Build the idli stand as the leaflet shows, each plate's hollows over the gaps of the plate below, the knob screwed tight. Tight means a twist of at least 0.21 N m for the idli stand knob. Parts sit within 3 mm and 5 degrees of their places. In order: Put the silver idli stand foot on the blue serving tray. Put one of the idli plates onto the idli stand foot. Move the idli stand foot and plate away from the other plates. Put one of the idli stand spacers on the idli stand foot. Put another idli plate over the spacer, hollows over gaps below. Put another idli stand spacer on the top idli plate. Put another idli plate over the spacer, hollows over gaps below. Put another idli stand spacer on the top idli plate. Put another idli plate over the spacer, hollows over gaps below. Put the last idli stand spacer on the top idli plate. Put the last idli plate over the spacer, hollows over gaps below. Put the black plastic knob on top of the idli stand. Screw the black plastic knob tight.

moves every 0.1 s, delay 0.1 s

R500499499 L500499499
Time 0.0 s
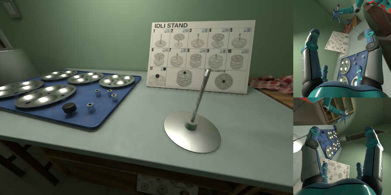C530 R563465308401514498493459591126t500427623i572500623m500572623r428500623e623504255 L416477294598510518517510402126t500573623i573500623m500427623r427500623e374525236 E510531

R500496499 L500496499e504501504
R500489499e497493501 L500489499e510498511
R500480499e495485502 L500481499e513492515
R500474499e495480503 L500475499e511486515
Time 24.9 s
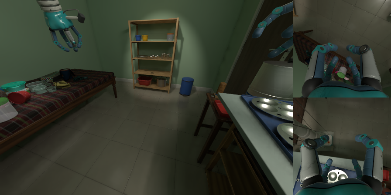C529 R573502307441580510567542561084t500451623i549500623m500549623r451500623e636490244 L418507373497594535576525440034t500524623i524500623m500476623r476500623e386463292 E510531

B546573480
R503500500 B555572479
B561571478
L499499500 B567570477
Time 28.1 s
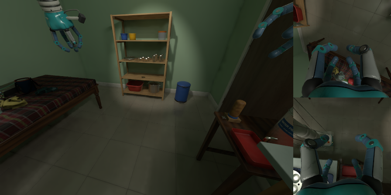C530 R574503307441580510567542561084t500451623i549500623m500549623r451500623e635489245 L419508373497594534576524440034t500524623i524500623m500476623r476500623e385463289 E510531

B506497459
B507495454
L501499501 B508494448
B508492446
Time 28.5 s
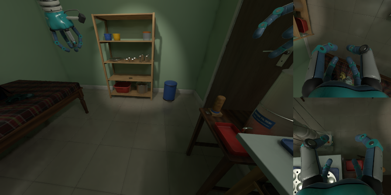C530 R574503307441580510567542561084t500451623i549500623m500549623r451500623e635490247 L419508373497594534576524440034t500524623i524500623m500476623r476500623e384463289 E510531

B508490446
R501499499 B509488445
B510486442
L501499500 B510483440
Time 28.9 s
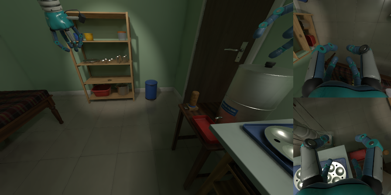C530 R574503307441580510567542561084t500451623i549500623m500549623r451500623e635490247 L419508373497594534576524440034t500524623i524500623m500476623r476500623e384463288 E510531

B511481440
B512478439
B514475439
B515473439
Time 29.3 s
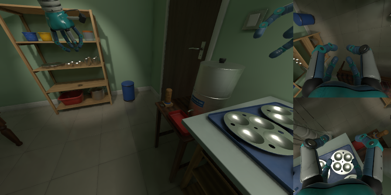C530 R574503307441580510567542561084t500451623i549500623m500549623r451500623e635490247 L419508373497594534576524440034t500524623i524500623m500476623r476500623e384463288 E510531

B516471438
B516468437
R501499500 B516466437
B516463437
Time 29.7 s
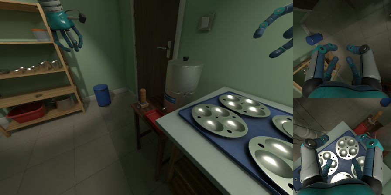C530 R574503307441580510567542561084t500451623i549500623m500549623r451500623e635490247 L419508373497594534576524440034t500524623i524500623m500476623r476500623e384463288 E510531

B515461437
L501499499 B515458439
B514455441
B513453442
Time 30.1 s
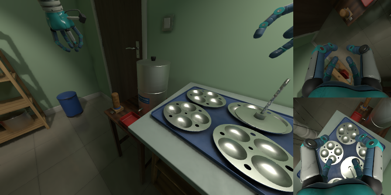C530 R574503307441580510567542561084t500451623i549500623m500549623r451500623e635490247 L419508373497594534576524440034t500524623i524500623m500476623r476500623e384463288 E510531

B513450444
B513447447
R501499500 B511445450
B510443452
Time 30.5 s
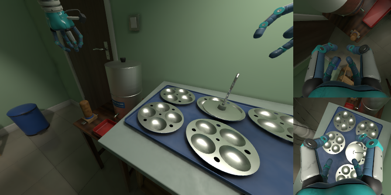C530 R574503307441580510567542561084t500451623i549500623m500549623r451500623e635490247 L419508373497594534576524440034t500524623i524500623m500476623r476500623e384463288 E510531

B510440458
B509438462
B507436465
B506434470
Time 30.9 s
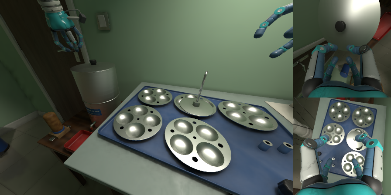C530 R574503307441580510567542561084t500451623i549500623m500549623r451500623e636489246 L419508373497594534576524440034t500524623i524500623m500476623r476500623e385463289 E510531

B505432476
B504430480
B503428486
L499498499 B502427491
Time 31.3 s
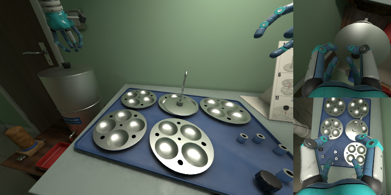C530 R574503307441580510567542561084t500451623i549500623m500549623r451500623e636489245 L419508373497594534576524440034t500524623i524500623m500476623r476500623e385463290 E510531

R499498499 L499498498 B501425497
B500424503
B500423508
B498425494
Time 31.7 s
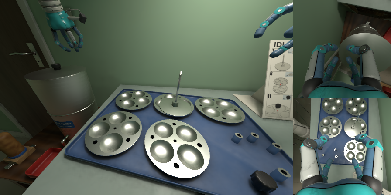C530 R574503307441580510567542561084t500451623i549500623m500549623r451500623e636489241 L419508373496594534576525440034t500524623i524500623m500476623r476500623e388463295 E510531

hold
hold
R502500500
hold
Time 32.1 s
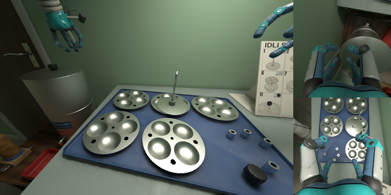C530 R574502307441580510567542561084t500451623i549500623m500549623r451500623e636489246 L420507373497594535576524440034t500524623i524500623m500476623r476500623e385463290 E510531

L495499499
R496497497
hold
L506498500
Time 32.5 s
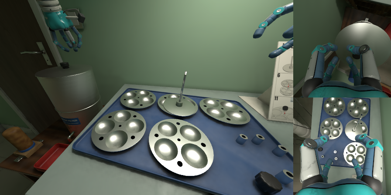C530 R574502307441580510567542561084t500451623i549500623m500549623r451500623e637490245 L419508373497594535577524440034t500524623i524500623m500476623r476500623e386463292 E510531

hold
L500500501 B500500500
R495498500 L492498497 E490507
R496496496500500499500 L497496491501500499500 E469522
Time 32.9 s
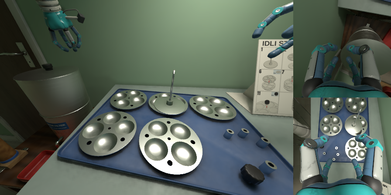C530 R574503307441580509567543561084t500451623i549500623m500549623r451500623e636489245 L419508373497594534577524440034t500524623i524500623m500476623r476500623e385463289 E509531

R496498501500498500500 L491496495 E446538
R498501506 E438543
R501500501500500500500 L501501503 E452534
R505497494 L505496499500501500500
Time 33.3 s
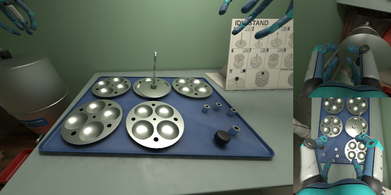C538 R554500322440580496552543574084t500451623i549500623m500549623r451500623e629486273 L389505353490594533588524458034t500524623i524500623m500476623r476500623e374459265 E498539

R505497495501501500500 L506495500
R502499499500501500500 L503499503
hold
L501498500
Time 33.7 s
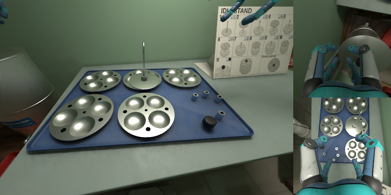C541 R550498325441580494549542576084t500451623i549500623m500549623r451500623e627485280 L383503347488594532590524463034t500524623i524500623m500476623r476500623e373459260 E494542

R501498497
L501498498t500503500i503500500m500497500r497500500
R497499497 L507498496500501498500t500512500i512500500m500488500r489500500
R493499494500500499500 L516496491500502497500t500520500i520500500m500480500r481500500
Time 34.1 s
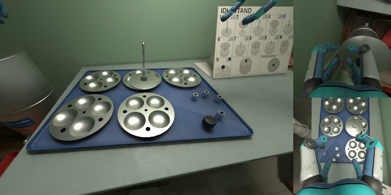C541 R550498325440580494549542577084t500451623i549500623m500549623r451500623e627485280 L384503347488594532590524463038t500525623i525500623m500475623r474500623e373459260 E494542

R489500490500500498500 L527495485499503495500t500524500i525500500m500475500r475500500
R486502488501500498500 L536497481498504493500t500526500i527500500m500473500r473500500
R484506487501500497500 L540504480498504493500t500521500i522500500m500477500r477500500
R483510486500501497500 L542510479498504492500
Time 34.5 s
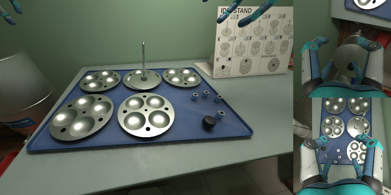C541 R545499321443582494550540577084t500451623i549500623m500549623r451500623e626485281 L397502341497595531589516458096t500555624i554500623m500446624r446500624e371458258 E494542

R483514486500501497500 L542513478497504491500
R485519487500500496500 L542515478497504492500
R487523489500500496500 L543516479498504492500
R488525491501500496500 L542516479498504492500i501500500
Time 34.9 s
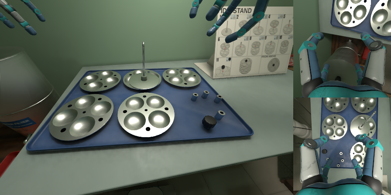C541 R538507315447585494552537577084t500451623i549500623m500549623r451500623e623488283 L415509332510596527588504452114t500564623i563500623m500436623r436500624e370461257 E494542

R489525491501500497500 L542516478498505492500
R489525491500500497500 L542516478498505492500
R490525491500500497500 L542515479497504491500
R489525491501500496500 L542515479497504491500
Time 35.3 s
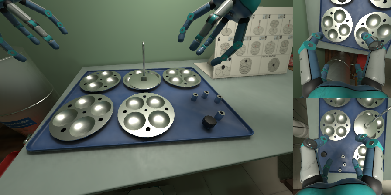C541 R533519312452587495554535577084t500451623i549500623m500549623r451500623e620493283 L434516323523594523584492447115t500564623i564500623m500436623r436500624e371467259 E494542

R489525491501500496500 L542516479498504492500
R489525490500500497500 L542516479498504492500e509515509
R488524490500501497500 L542516479498504492500e509515509
R488523490501500496500 L541516479498504492500
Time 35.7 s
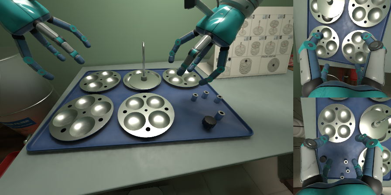C541 R528530308456590495556531577084t500451623i549500623m500549623r451500623e617498283 L453524314536592518579480443115t500564623i564500623m500436623r436500624e374474262 E494542

R487523490501500496500 L541516478498505492500
R486522490501500497500 L541517478498505492500
R487520490500500497500 L540519479498504492500
R490516491500500497500 L539521481498504492500
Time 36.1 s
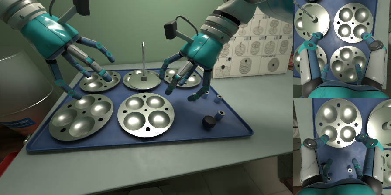C541 R522540304461592496557528577084t500451623i549500623m500549623r451500623e612504284 L471532305548587513572470438115t500564623i564500623m500436623r436500624e380482267 E494542

R492513492 L535522483498504492500
R493511493501500499500 L529521486498503493500
R495508495501500499500 L520516489499502495500
R496505496500500499500 L513511493499502497500
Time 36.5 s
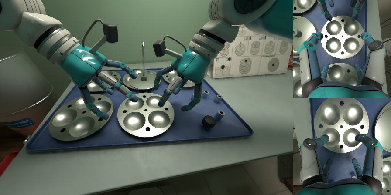C541 R519546301463593497558526577084t500451623i549500623m500549623r451500623e608507284 L485542299557582507565460436115t500564623i564500623m500436623r436500624e387494269 E494542

L507506496
hold
hold
hold
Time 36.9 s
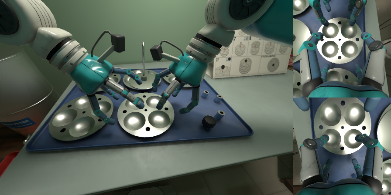C541 R518547300464593496559526577084t500451623i549500623m500549623r451500623e606508284 L488544297559581506564458435115t500564623i564500623m500436623r436500624e390497269 E494542

hold
R496506499 L501506503
R493512499500500499500 L501513507
R494513499 L501515505
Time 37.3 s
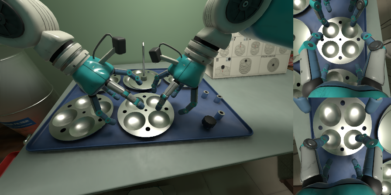C541 R517550300464593496559525577084t500451623i549500623m500549623r451500623e606509284 L488546298559581506564459435115t500564623i564500623m500436623r436500624e390498269 E494542

R497511499 L501512502
R499510499 L502509499
R499508499 L502507499
R499506499 L502505500
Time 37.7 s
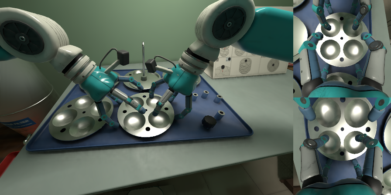C541 R516555300465594496559525577084t500451623i549500623m500549623r451500623e604512283 L489552299559581506564458435115t500564623i564500623m500436623r436500624e392501268 E494542

R499503499 L501503500
R499501499 L500502499
hold
R500500500
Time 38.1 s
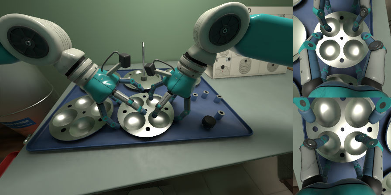C541 R515556300465594496559525577085t500451623i549500623m500549623r451500623e603513283 L489553300558581506564458435115t500564623i564500623m500436623r437500623e392502268 E494542

hold
Lr499500499
hold
hold
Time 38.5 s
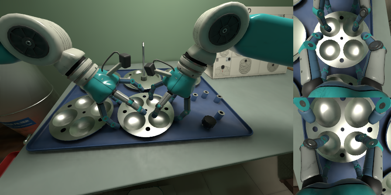C541 R515556300465594496559525577085t500451623i549500623m500549623r451500623e603512283 L489553300558581506564459435115t500564623i564500623m500436623r437500623e392501269 E494542

R500501500r499500500
R500502500
Rr499500501 Lr499500500
Lm500500499
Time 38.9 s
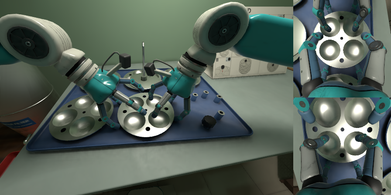C541 R515556300465594497559525577084t500451623i549500623m500549623r451500623e603513283 L489553300558581506564459435115t500564623i564500623m500436623r437500623e392502269 E494542

Rm500501501
hold
hold
R500501499500500502500 L501500500501499498500m500500501r498500501
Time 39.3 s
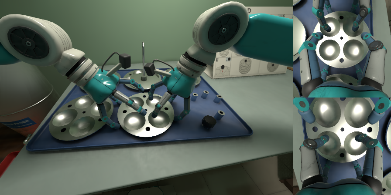C541 R515556300465594496559525577084t500451623i549500623m500549623r451500623e603512283 L489553300558581506564459435115t500564623i564500623m500436622r437500623e392502269 E494542

R499500499500500504500 L501499500501499496500
R499500499500500508500m500501500 L500499499501500493500
R499499499499500510500r499500500 L500499499501500490500
R499499499499500511500 L501498499502500489500m500501500
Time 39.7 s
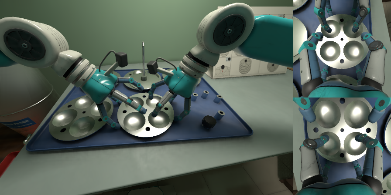C541 R515555300459591496557529577085t500451623i549500623m500550623r450500623e605513281 L489552300564577506561455435116t500564623i564500623m500435623r436500623e391502267 E494542

R497499499499500512500 L502498500502500488500
R496500499499500512500 L502499500502500488500m500502500r501500500
R496500499499500511500m500499500 L501499500502499489500
R495500499499500509500 L503499500501499491500
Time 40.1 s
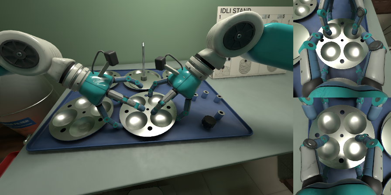C541 R514554300445584495552539576085t500451623i549500623m500550623r450500623e609515277 L490551300575566507553447434115t500564623i564500623m500436623r435500623e388506262 E494542

R495501499499500507500r500500501 L505499500501500493500
R495501499499500507500r500500501 L505499500501500493500
R496500499499500507500 L504499500502500493500
R496500498500500508500 L504499499502500493500
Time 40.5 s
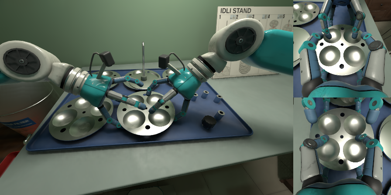C541 R512554300437578493548545576085t500451623i549500623m500549623r451500623e611517274 L491551300581558508548442434115t500564623i564500623m500436623r436500623e387509259 E494542

R496500498500500508500 L504499500501500493500
R497500499499500506500 L504498500501500494500
R497500499r499500500 L503498500
R498498499 L501496500
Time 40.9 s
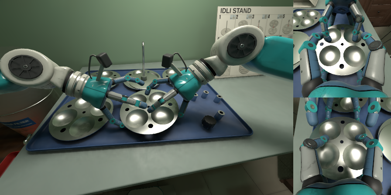C541 R511553300431572493543549575084t500451623i549500623m500549623r452500624e612519271 L493550300586551508543439433115t500564623i564500623m500436623r436500623e388512256 E494542

R500495499501500499500r499500500 L499493500500499501500
R502490500501500497500r499500500 L498489499500500504500m500502501r501500500
R503486500501500494500 L497486499500500506500
R503481500501501492500 L497482499499500508500m500500501e496478514
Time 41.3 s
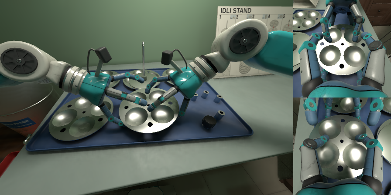C541 R511551300433574493545547576085t500451623i549500623m500549623r451500623e612518272 L492547300584554509545441433114t500564623i564500623m500437623r436500623e387510257 E494542

R502477500501501492500 L498478499499500508500
R501476499500500495500 L499477499500500505500
R500479499 L500479499500500502500m500501500
R500483499 L500483499
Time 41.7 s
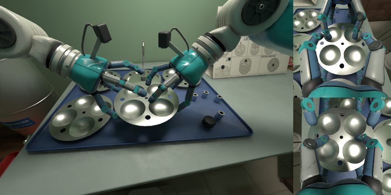C541 R512542300440580494549543576085t500451623i549500623m500549623r450500623e611513278 L491539300579561508550444434115t500564623i564500623m500436624r436500623e385502262 E494542

R500488499r501500500 L500488499m500501499
R500493499 L500493499
hold
Rr501500499
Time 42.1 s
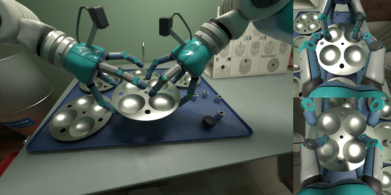C541 R512538300440580494549543576085t500451623i549500623m500549623r450500623e610511279 L491535300579561508550444434114t500564623i564500623m500437623r436500623e385499264 E494542

hold
hold
R500488499 L500488499
R500475499 L500476499
R499463499r500500501 L500464499m500500501
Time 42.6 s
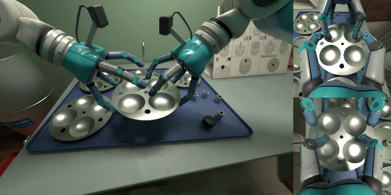C541 R512537300440580494549543576085t500451623i549500623m500549623r451500622e610510280 L491533300579561508550444434114t500564623i564500623m500437623r436500623e385498264 E494542

R499457500 L500458500
R499454506 L499455506
R499457513 L499458514
R498469526r501500500 L499470526
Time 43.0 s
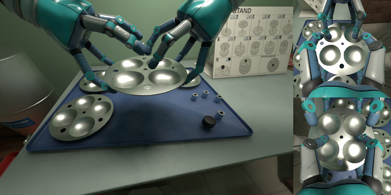C541 R512520301440580494549542576085t500451623i549500623m500549623r450500623e609502287 L491516301579561508550444434115t500564623i564500623m500436623r436500623e384489267 E494542

R497482538 L498482538m500501500
R497492544 L498493544
R497498545r501500500 L497499545
R497500545 L498500545
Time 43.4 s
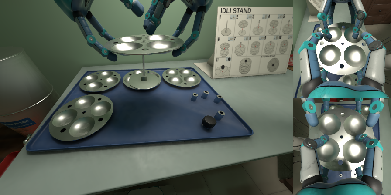C541 R511511316441580494549543576085t500451623i549500623m500549623r450500623e604495292 L490508316579561508550444434115t500564623i564500623m500436623r436500623e388485273 E494542

R497500543 L498500544
R497499537 L498500538
R498499531 L498500531
R499500525 L499500524501499501500m500501500
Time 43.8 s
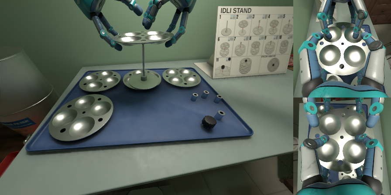C541 R510512335441580493549543576085t500451623i549500623m500550623r451500623e596492297 L489509335579561508550444434115t500564623i564500623m500436623r436500623e398486279 E494542

R499502518501501500500 L499502518
R499505510m500499500r502500500 L499505511
R499508504 L500507504m500501500
R500508501 L501508500500500500500
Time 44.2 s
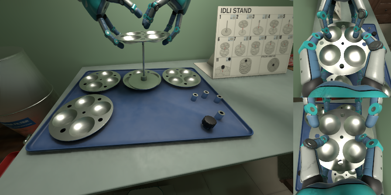C541 R509514343441580494550543576085t500451623i549500623m500550623r451500623e591490299 L488510343578561508551444434115t500564623i564500623m500436623r436500623e403485281 E494542

R500506499r501500500 L500507499
R500503499 L500503499
hold
hold
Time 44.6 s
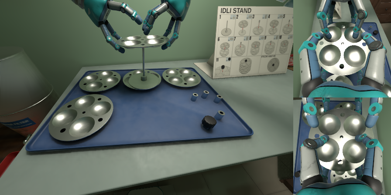C541 R509517344441580494550542576085t500451623i549500623m500549623r451500623e591492298 L488514344578561508550444434115t500564623i564500623m500436623r436500623e404487281 E494542

Lr501500500
hold
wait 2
R501499499 L501499499
R502500499 L502500499
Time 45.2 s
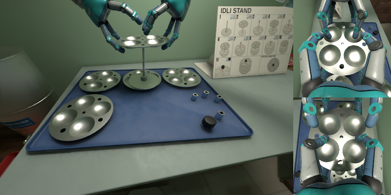C541 R509517344441580494550542576085t500451623i549500623m500549623r451500623e591492298 L488514344578561508551444434115t500564623i564500623m500436623r436500623e404487281 E494542

R501502499 L502502499
R501503499 L501503499r501500501
R500504498 L500504499
R500504498 L500503499
